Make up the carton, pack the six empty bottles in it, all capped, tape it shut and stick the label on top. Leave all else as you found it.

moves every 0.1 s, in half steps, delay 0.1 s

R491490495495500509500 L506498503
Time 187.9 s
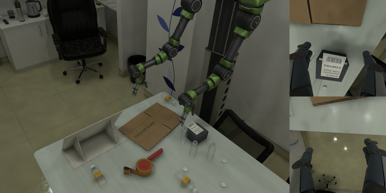C539 R500820669504600502431504428126t500425646i512574647m488574647e564735696 L587820586500600500570500572126t500575645i512426647m488426647e649737619

R462470485493502513500 L496510520498522504500
R438460484492502519500 L480516548497558508500t500499500i500501500m500501500
R420458485490504521500 L467520577497590512500t500491500i500509500m500509500
R413460490490504523500 L459520594499610512500t500488500i500512500m500512500
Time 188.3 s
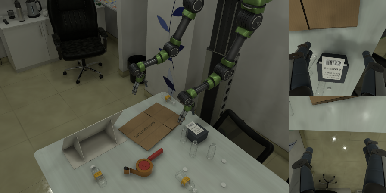C539 R492814668495600497429494430126t500425646i512574647m488574647e562733695 L584823594495600499589505546121t500570646i512432647m488432647e649737622

R415468498490506521500 L457516602499616510500t500489500i500511500m500511500
R422468501490506521500 L460508606501618508500t500489500i500511500m500511500
R426464505490506521500 L466502608501618508500t500489500i500511500m500511500
R430460504490504523500 L470498607501616506500t500489500i500511500m500511500
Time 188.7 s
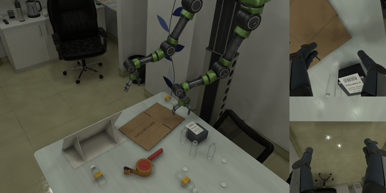C539 R478810667486599493428485432126t500425646i512574647m488574647e556731695 L576824608492600503599508491096t500557646i512444647m488444647e648739630

R426454503490504525500 L472494607501616506500t500489500i500511500m500511500
R420446501488504527500 L470490607500616504500t500489500i500511500m500511500
R414440500489504529500 L470488609500616502500t500497500i500503500m500503500
R409434498487504531500 L468484609498616502500t500484498i500512499m500512499
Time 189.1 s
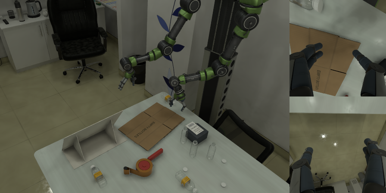C539 R466807668476596489429475434126t500425646i512574647m488574647e552730696 L569823628494599508568510427073t500546646i512455647m488455647e650739637

R405428499487504531500 L468482609498616502500t500498500i500502500m500502500
R405426499487504531500 L468480609496616502500t500484498i500513499m500513499
R405422499487504533500 L468478609496616502500t500504500i500499500m500499500
R407422497487504533500 L468478609494616503500t500504500i500498500m500498500
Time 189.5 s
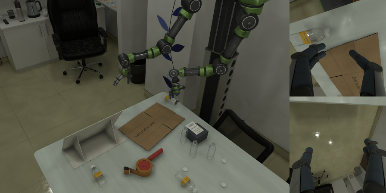C539 R456800670465593485431464437126t500425646i512574647m488574647e550728697 L566820644498600509517509402053t500535645i512464646m488464646e652740642

R407424497489502533500 L468478609492616503500
R410428500489502531500 L468478609490616503500
R416430504489502529500 L470478611490616505500
R422428505489502529500 L474476611491616507500
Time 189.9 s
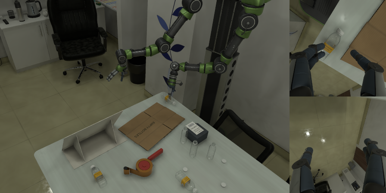C539 R443793670453586481436452441126t500425646i512574647m488574647e546725697 L560816661502600504454504412065t500542645i512460647m488460647e652739646

R436432500490502527500 L482482590491592507500
R456446498 L491488555494558505500
hold
hold
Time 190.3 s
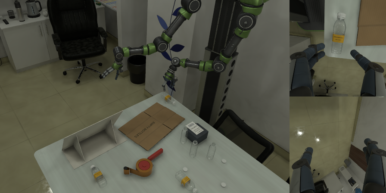C539 R435789670447582479439446442126t500425646i512574647m488574647e543724697 L556813672500600499422500437065t500542645i512459647m488459647e653739649

hold
hold
L510532495
L509566491
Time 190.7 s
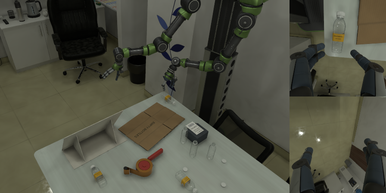C539 R437790671448583479438447442126t500425646i512574647m488574647e544725698 L557814672500600500422500438065t500542645i512459647m488459647e653740648

L509592487
R475450492 L509600487500502500500t500496500i500504500m500504500
L507600489t500495500i500505500m500505500
L507596493t500495500i500505500m500505500
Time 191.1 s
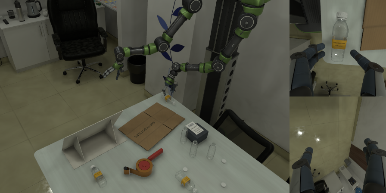C539 R436788671446582479439445443126t500425646i512574647m488574647e544724698 L558829670500600500421500438060t500539645i512462647m488462647e650738649

L508572497t500495500i500505500m500505500
L508546499t500495500i500505500m500505500
L508520499t500495500i500505500m500505500
R489466495 Lt500495500i500505500m500505500
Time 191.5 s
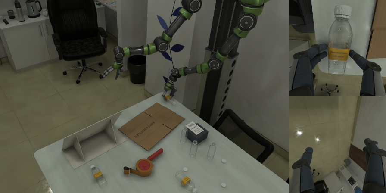C539 R435789671446582479439445442126t500425646i512574647m488574647e544724698 L558840670500600500421500438049t500534645i512467647m488467647e643736652

Lt500495500i500505500m500505500
Lt500495500i500505500m500505500
Lt500498500i500502500m500502500
Lt500494499i500504499m500504499
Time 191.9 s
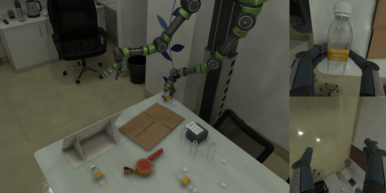C539 R436790670447583479439446442126t500425646i512574647m488574647e543725698 L557840670500600500422500438044t500531646i512470647m488470647e643736652

Lt500491497i500507498m500507498
Lt500490497
Lt500489497i500508498m500508498
Lt500490498
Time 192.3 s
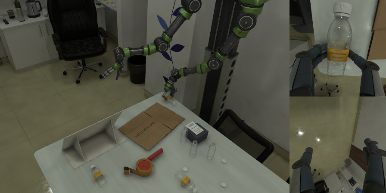C539 R437790671447582479439446442126t500425646i512574647m488574647e544725698 L558840670500600500421500438041t500529645i512471646m488471646e644736652

R479454494 L504490500t500491498
L500478500500498502500
L500456500
L500432500
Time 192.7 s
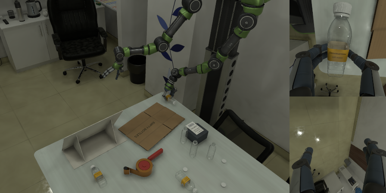C539 R436789671446582479439445442126t500425646i512574647m488574647e544724698 L558837670499600500422499438040t500529645i512471646m488471646e645737651

L514426477500488500500
L536438434502468498500
L554454393502448498500
L562462366504436500500
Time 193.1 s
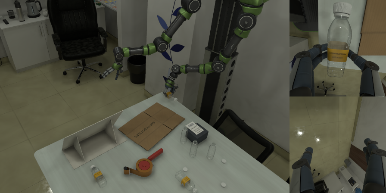C539 R435790670447582479439446442126t500425646i512574647m488574647e543725698 L562826659500600501434501424040t500529645i512471646m488471646e654740646

L559464358502430500500
L555464356500430502500
L551466357498430502500
L549468357498430502500
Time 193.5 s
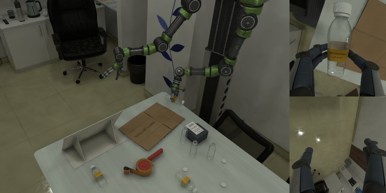C539 R436790671447582479439446442126t500425646i512574647m488574647e544725698 L569820639499600502463501407040t500529645i512471646m488471646e665742640

L549474359498432502500
L547478359498432502500
L549484361498434500500
L552488363498434500500
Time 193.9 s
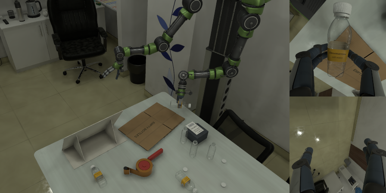C539 R436788671446581479439445443126t500425646i512574647m488574647e544724698 L577816614497600501504501400040t500529645i512471646m488471646e669743637

L556492366498436498500
L562494370498436498500
L568496371498434496500
L577498372500434496500
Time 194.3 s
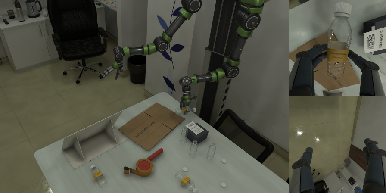C539 R435789671446582479439445443126t500425646i512574647m488574647e543724698 L585815595498600500536501407040t500529645i512471646m488471646e668743635

L585498374499434494500
L593498375499434494500
L601498380501432492500
L610496383501430490500
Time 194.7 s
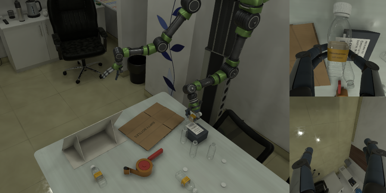C539 R436790670447582479439446442126t500425646i512574647m488574647e543725698 L598814575501600500567500426040t500529645i512471646m488471646e666742631

L618494391501430490500
L627492396501430490500
L632492403501428490500
L634492411501428490500
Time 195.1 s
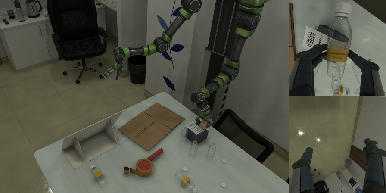C539 R437790671447582479439446442126t500425646i512574647m488574647e544725698 L618813558505600503590497457040t500529645i512471646m488471646e665742625

L635494421501430492500
L634498431499432494500
L627508442498436496500
L618520453496440498500
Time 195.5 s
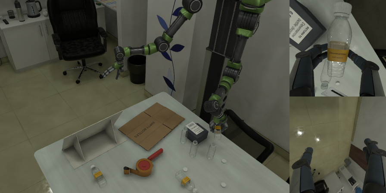C539 R436788671446581479439445443126t500425646i512574647m488574647e544724698 L641812545506600506600494499040t500529645i512471646m488471646e666740618

L599536463492446505500
L578556473487454511500
L553558483487464513500
L530542493
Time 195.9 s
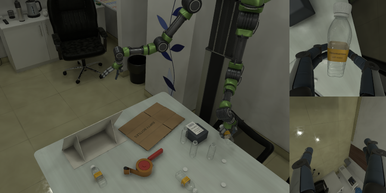C539 R435789671446582479439445442126t500425646i512574647m488574647e543724698 L651819541501600502597499522040t500529645i512471646m488471646e668740615

hold
hold
hold
hold
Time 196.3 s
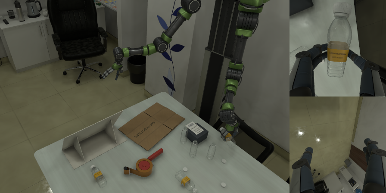C539 R436790670447583479439446442126t500425646i512574647m488574647e543725698 L653821541499600500596501527040t500529645i512471646m488471646e669740615

hold
hold
L506504497
L508504497
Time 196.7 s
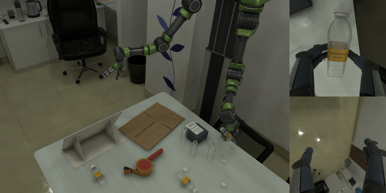C539 R437789671447582479439446443126t500425646i512574647m488574647e544725698 L653821540499600500596501526040t500529645i512471646m488471646e669740615

L508504497
hold
hold
hold
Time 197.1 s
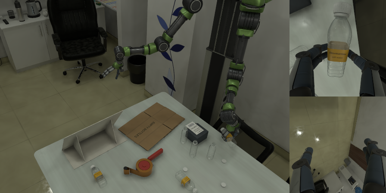C539 R436788671445581479439445443126t500425646i512574647m488574647e544724698 L654822540499600500597501526040t500529645i512471646m488471646e669740614

hold
R492470497
L506518501
L506550503
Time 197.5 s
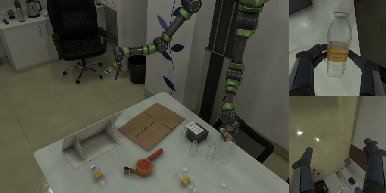C539 R435790670447582479439446442126t500425646i512574647m488574647e543725698 L653823540499600500596501527040t500529645i512471646m488471646e668740615

L506574503
L504584504
L504574500
L504558500
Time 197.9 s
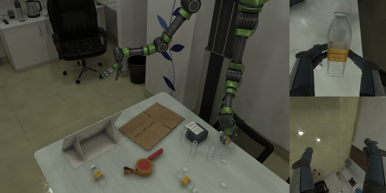C539 R436790671448583479438446442126t500425646i512574647m488574647e544725698 L654835541499600500596501527040t500529645i512471646m488471646e667738610

L504540500
L504526502
R477452494 L502516502
hold
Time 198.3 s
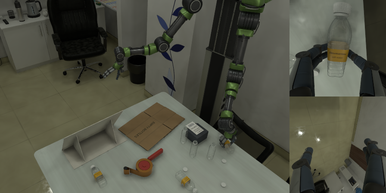C539 R437789671446582479439445443126t500425646i512574647m488574647e545725698 L654840540499600500597501526040t500529645i512471646m488471646e666737605

Lt500496499i500504499m500504499
Lt500499500i500501500m500501500
Lt500502500i500498500m500498500
Lt500502500i500497500m500497500
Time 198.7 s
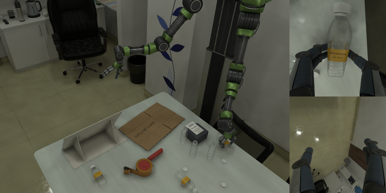C539 R435788671445581479440444443126t500425646i512574647m488574647e544724698 L653840540499600500597501526044t500531645i512470646m488470646e666737605

Lt500503500i500496500m500496500
R494468497 Lt500508500i500492500m500493500
Lt500510500i500491500m500491500
hold
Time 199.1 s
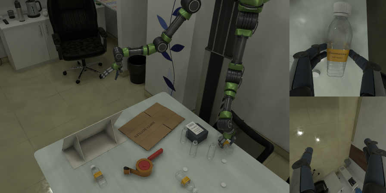C539 R435790670447583479439446442126t500425646i512574647m488574647e543725698 L653840540499600500596501527060t500539645i512462647m488462647e665737606

hold
hold
L504500502
hold
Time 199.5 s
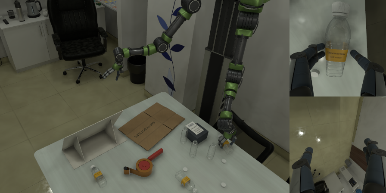C539 R437790671448583479438447442126t500425646i512574647m488574647e544725698 L654840541499600500596501526064t500541645i512460646m488460646e666737606

hold
hold
hold
hold
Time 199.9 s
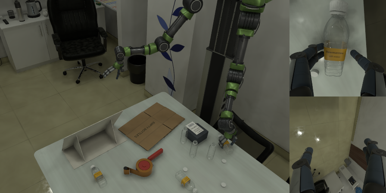C539 R437787672445581479439444443126t500425646i512574647m488574647e545724698 L654840540499600500597501526065t500541645i512460646m488460646e666737605

hold
hold
L502486502
L502470502
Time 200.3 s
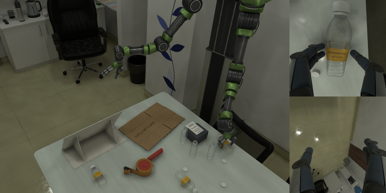C539 R434788671445581479440444443126t500425646i512574647m488574647e543724698 L653840540499600500597501526065t500541645i512460646m488460646e665737605

L504440502
R492464499 L506416503
L506394503
R486452501497496510500 L501392510498496502500t500504500i500496500m500496500
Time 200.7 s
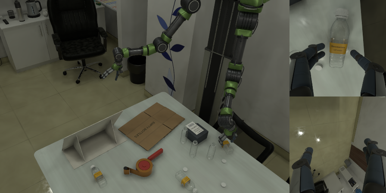C539 R436791670448583479439447442126t500425646i512574647m488574647e543725698 L653828540499600500596501527065t500541645i512460646m488460646e668740614

R503452528501478506500 L471428531491474511500t500513500i500488500m500488500
R523452558504458498500t500504500i500496500m500496500 L435472558482450520500t500520500i500480500m500480500
R544456582507442493500t500512500i500488500m500488500 L407506579479430528500t500523501i500475500m500475500
R557460593507436491500 L394514590479422532500t500519501i500481500m500481500
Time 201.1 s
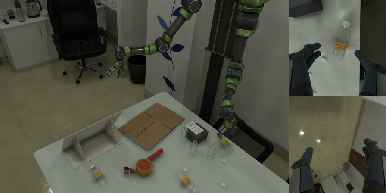C539 R442789679456586473447451431121t500430646i512568647m488568647e548728703 L645819547492599490589511545103t500560646i512441647m488441647e671742623

R565466596509434491500t500511499i500490499m500490499 L390510595485418532500i500487500m500487500
R571474596509434489500t500511499i500489499m500489499 L390504597493416529500t500508500i500493500m500493500
R575480593509432489500t500511500i500489500m500489500 L388498595500414524500i500496500
R579486591511432489500t500512500i500488500m500488500 L388496593508414519500
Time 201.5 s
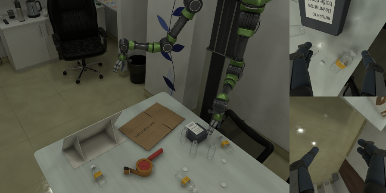C539 R454784694473589464473457414092t500445645i512554646m488554646e555732709 L627820562484596477557528578126t500575646i512426647m488426647e675743633

R581482591511432491500t500513500i500487500m500487500 L386494593515414513500
R585476593513432493500t500504500i500497500m500497500 L390492595521416508500
R589470594514432495500t500516499i500488500m500488500 L392492594524416504500
R591470592516432495500t500503500i500498500m500498500 L390492593526418500500
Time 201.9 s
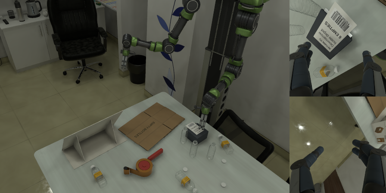C539 R467780710493593463511464407065t500460645i512542647m488542647e563737714 L605818579492598480507521598126t500575646i512426647m488426647e674743635

R589470590516434495500t500516498i500487499m500487499 L386498591528416499500
R587470590518434494500t500497500i500501500m500501500 L382504589528416499500
R585470591520434494500 L385518583528412501500
R578472587520436494500 L395528576528414501500
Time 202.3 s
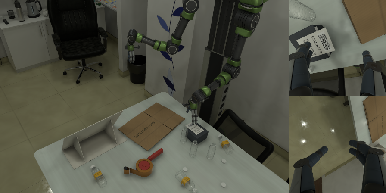C539 R481776725508596472543472414062t500460645i512540647m488540647e572740717 L587819593500600492462507592126t500575646i512426647m488426647e669743632

R558480563514454497500i500502500m500502500 L427526553522436504500
R535490535508474497500 L461518530514462503500
hold
hold
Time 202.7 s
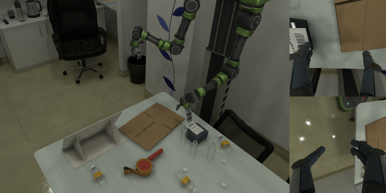C539 R488773731513597479556475421065t500459645i512541647m488541647e577741717 L581822598500600500443500582126t500575646i512426647m488426647e666742630

hold
hold
R502496500 L502496500
R504484500e462474504 L504484500e466478481
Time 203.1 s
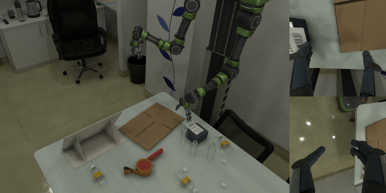C539 R487774732514597479556475421065t500459645i512541647m488541647e577741718 L580822599500600500443500582126t500575646i512426647m488426647e665742630

R504470500e462458504 L504470500e466462481
R504462502e462450504 L506464499e464452481
R506470501e462458504 L506474499e464460481
hold
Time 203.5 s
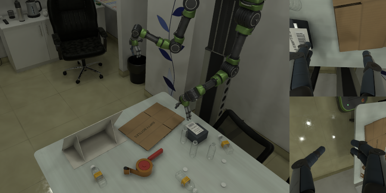C539 R486769731514597479556475421065t500459645i512541647m488541647e576736718 L579817599500600500442500582126t500575646i512426647m488426647e665737630

hold
hold
L504500500
hold
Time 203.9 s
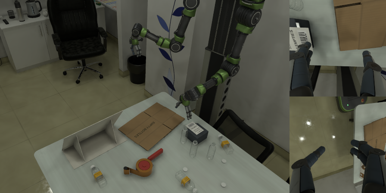C539 R487768731514597479556475421065t500459645i512541647m488541647e576735717 L580816599500600500442500582126t500575646i512426647m488426647e666737630

hold
B500499502
B502493510
B504485523
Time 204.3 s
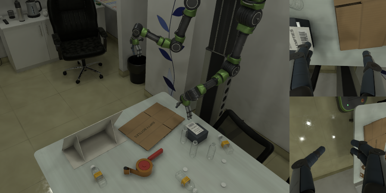C539 R487768730514597479556475421065t500459645i512541647m488541647e577735718 L581816599500600500442500581126t500575646i512426647m488426647e666736630

B507474540
B510465554
B512459563
L500504496500500500500 B511455568
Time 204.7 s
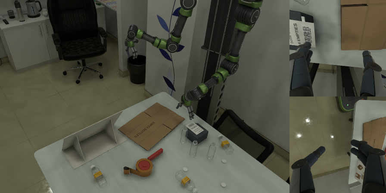C539 R473767715516597480567475430065t500459645i512541647m488541647e561735712 L584815597499600499431500573126t500575646i512426647m488426647e662736637

B507452572
R483512467 B503448580
B502447574
B507453571
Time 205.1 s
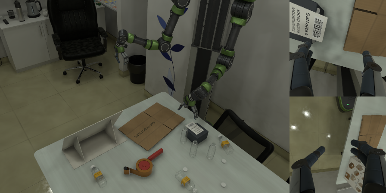C539 R453767686520597485580475445065t500459645i512541647m488541647e536734701 L587815594499600499417500556126t500575646i512426647m488426647e650735646

B512460569
B514468562
B510474549
B506481535
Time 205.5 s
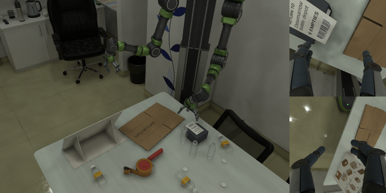C539 R444768655522597490588475460065t500459645i512541647m488541647e523734690 L591817589499600500409499541126t500575646i512426647m488426647e646736658

B502488520
B500492507
B499486500
B499473499
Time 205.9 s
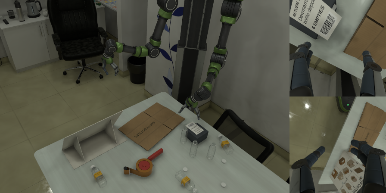C539 R440768654523597489590475463065t500459645i512541647m488541647e518734688 L590816593500600499407500538126t500575646i512426647m488426647e643736660

B500461500
B501458501
B501462500
B500474500
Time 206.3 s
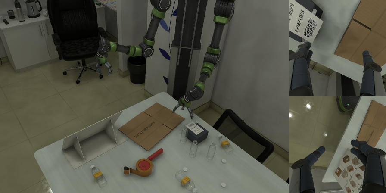C539 R424769656523597490590475464065t500459645i512541647m488541647e503734690 L574816595500600500407500538126t500575646i512426647m488426647e627736663

B499488500
B498497505
B496497513
B493492523
